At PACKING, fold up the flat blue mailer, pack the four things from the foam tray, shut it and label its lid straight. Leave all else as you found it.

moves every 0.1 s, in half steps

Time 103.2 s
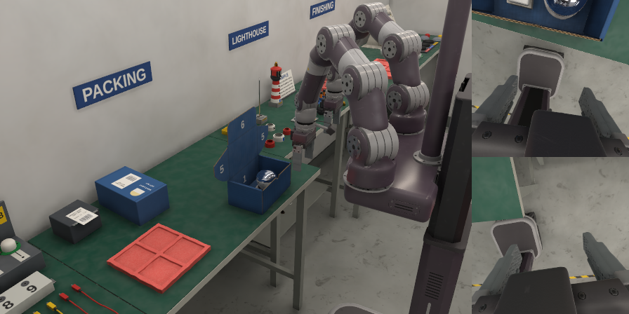C528 R587692662500600500551500586094e606576629 L550693590500600500550500586094e563577554

hold
hold
hold
hold
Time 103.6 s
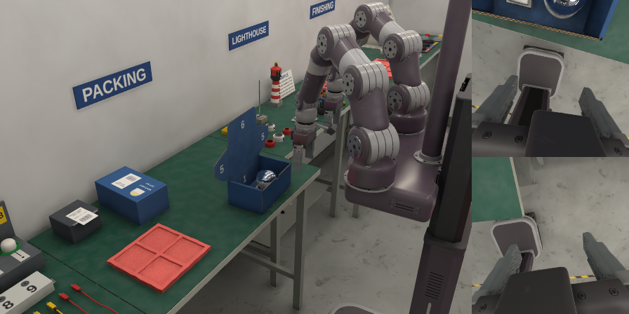C528 R587692661500600500551500586094e606576629 L550693590500600500550500586094e563577554

R496498497 L495498493
R478496499500500502500 L464496474502500500500
R453494500497500504500 L429496451504500499500
R441494500497500505500 L409496438506500499500
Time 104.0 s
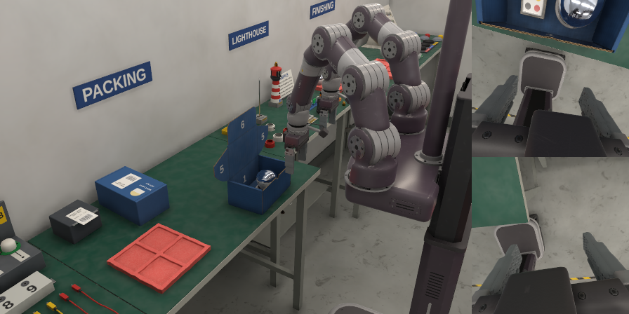C528 R580692662498600499551502586094e604577629 L540692584501600502550498586094e558576551

R438494502497500505500 L407494436506500499500
R440494504497502505500 L409494436506500501500
R442494502497502505500 L409494436506502501500
R442494502498500508500 L409494438504502501500
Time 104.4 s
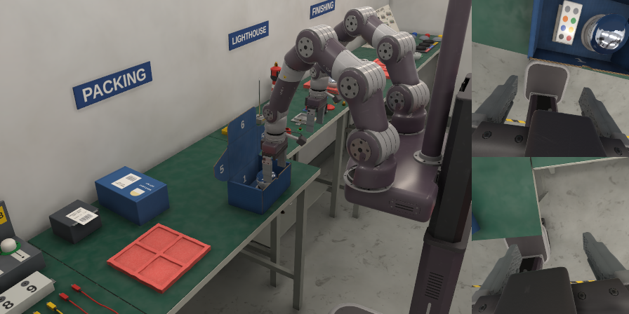C528 R569691662496600496552505585094e598579630 L524692573501600506551494586094e547575542

R440492502498500508500 L407494436504500501500
R440494502497500505500 L407494434504500501500
R440494502497500505500 L407494436506500501500
R440494502497502505500 L407494436506500501500
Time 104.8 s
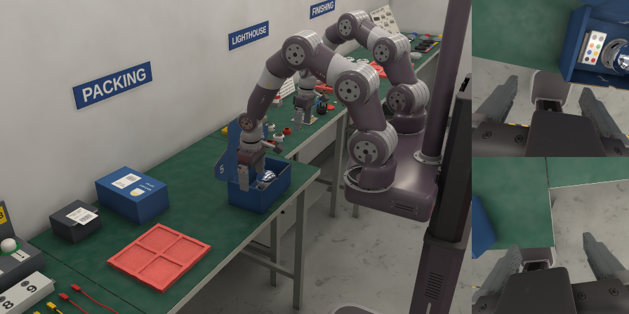C528 R556690663492600494552509585094e593582630 L504690561502599511551490585094e537576532

R442494502496502507500 L407494436
R442494504 L407494438504500503500
R442494504499500506500 L407494444506500501500
R440494504498500508500 L402496461506500501500
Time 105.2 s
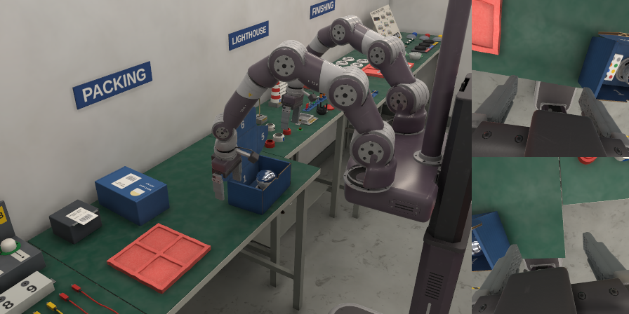C528 R542689664488599492552513585094e587586631 L482689547502599516551485585094e527581524

R440494502496502507500 L397496487504500501500
R442494504497502505500 L403496523504500501500
R446496503497500505500 L418496550506500501500
R467496503 L451498541
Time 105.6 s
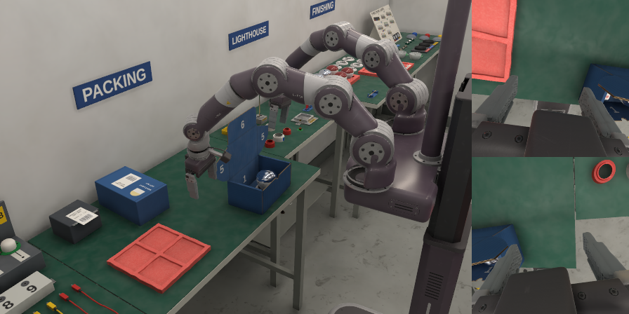C528 R530689664484598490552517584094e582591632 L464689553503598519552482584094e517591524

L482498519
hold
hold
hold
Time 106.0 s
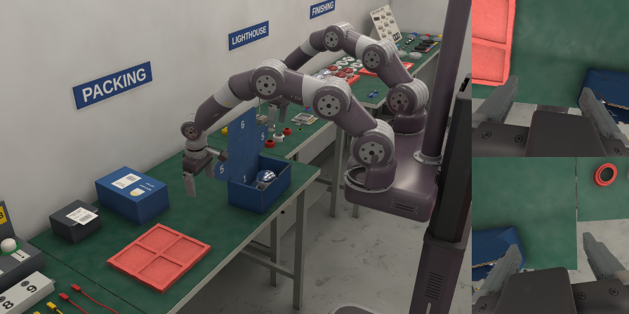C528 R530688664484598490552517584094e582592632 L463689554502598520552482584094e516593525

hold
R500500500 L500500502
R502500500 L502500502
hold
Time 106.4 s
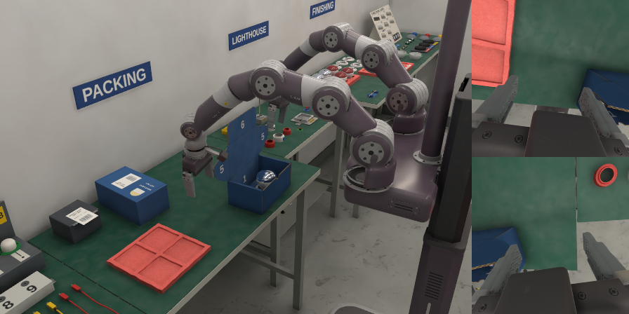C528 R529689665484598490552517584094e581592632 L462690554502598520552482584094e516593525

hold
hold
R497498483 L513498515
R494498470 L525496530
R495498473 L523496527
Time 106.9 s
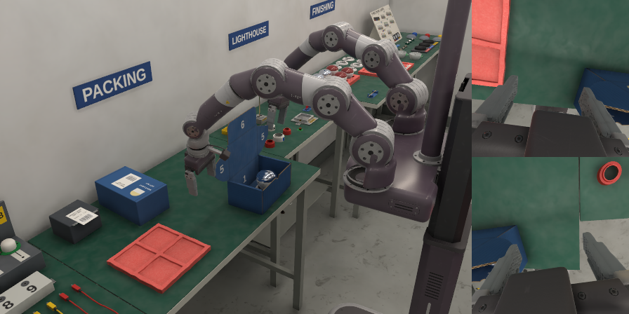C528 R529689662484598490552517584094e581591631 L465689557502598519552482584094e517592527

R495498483 L515498517
hold
R498500491
R498500491
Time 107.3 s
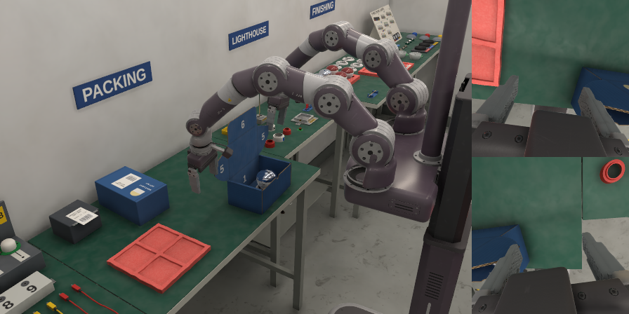C528 R528689660484598491552516584092e581591630 L466689559501598519552483584092e518592528

hold
R500500490 L507500506
R505500487 L514500501
R512500480 L521500496
R518500473 L532500494
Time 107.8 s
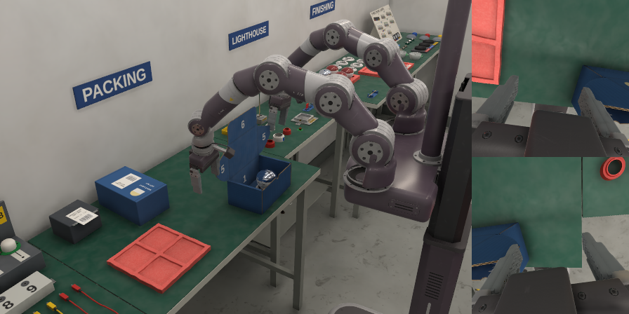C528 R530689659484598491552516584092e581589629 L468689558501598519552483584092e518590527

R521500468 L538500496
R523500460 L546500497
R524502454 L549500500
R520502451 L555502503
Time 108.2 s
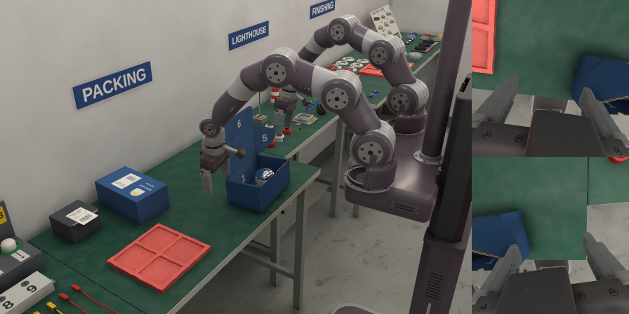C528 R535688651483598490552517584094e584585625 L477689557501598519552483584093e523586527

R517502446 L556502507
R510502441 L558500516
R502500439 L556500524
R492500441 L550500533
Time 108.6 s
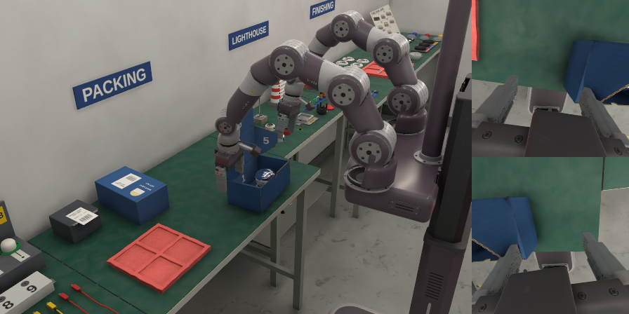C528 R537689641484598490552517584094e585581619 L487689560502598519552483584093e528581529

R483498443 L545500540
R476498448 L538498545
R471500453 L529498547
R469500461 L521498545
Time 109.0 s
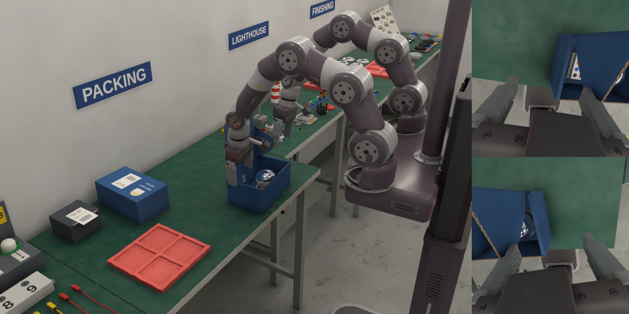C528 R532689629484598490552517584094e582580614 L495689570502598519552483584093e532580534

R470500469 L514498542
R470498475 L509498537502500500500
R475498481500500502500 L506498530
R486498489 L504498519
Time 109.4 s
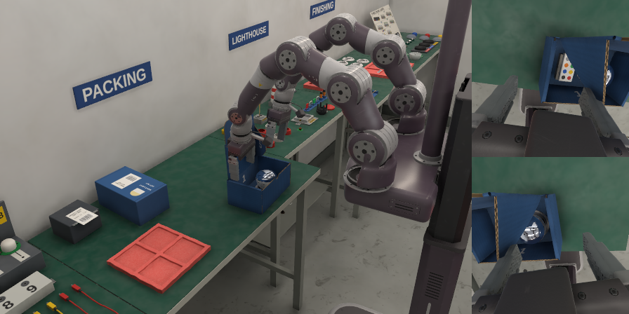C528 R526689624484598490552517584094e579581611 L497689577502598519552483584093e534581538

L503498505
R519498508 L500498480
R538498522 L497498454
R553498540 L487498434
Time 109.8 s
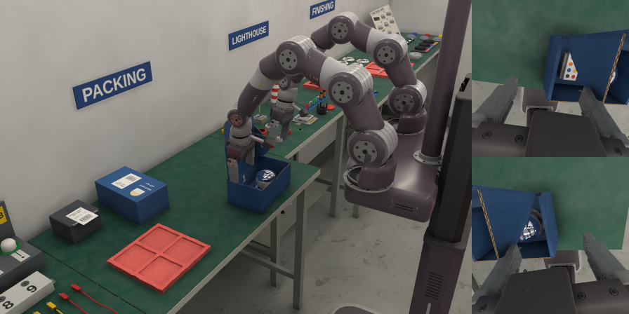C528 R531689627483598490552518584094e581580612 L496689572502598520552482584093e534581536

R558498557 L475498423
R554500573 L457500422
R539496579 L445498431
R500486561 L444488472
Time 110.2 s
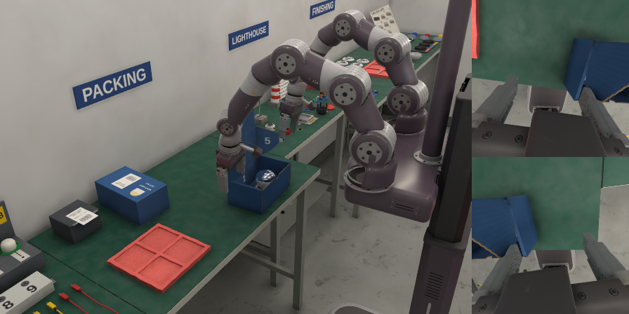C528 R539688642483598489552518584094e586580619 L487689557502598520552482584094e529581528

R461474539 L450474516
R440468522 L456468544
R438468514 L460468553
R438470504 L470470557
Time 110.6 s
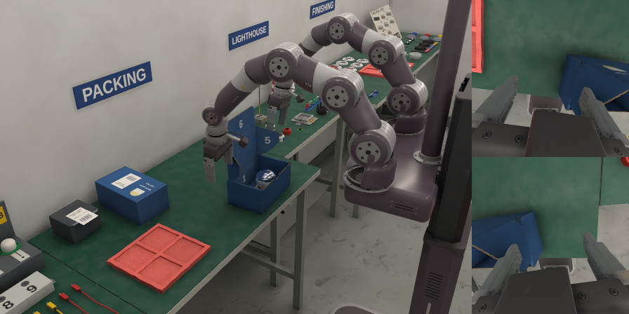C528 R527682647484598490552517584094e582583621 L477683567502598519552482584094e526583530

R440472494 L480472557
R463482492 L492480537
R487492495 L500492512
hold
